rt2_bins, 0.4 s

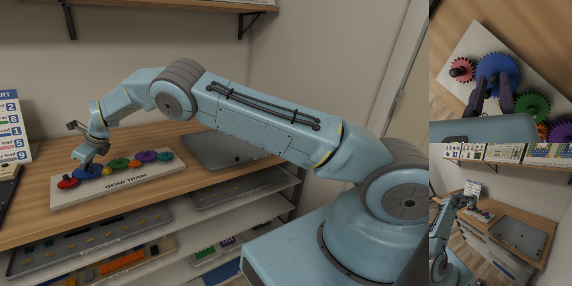R 670 485 66, 27 40 -88, 83 -55 0, 24. Camera -67 413 455, 79 -42 -45, -47 -88 1

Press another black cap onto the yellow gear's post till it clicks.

0 128 125 137 128 128 127 170
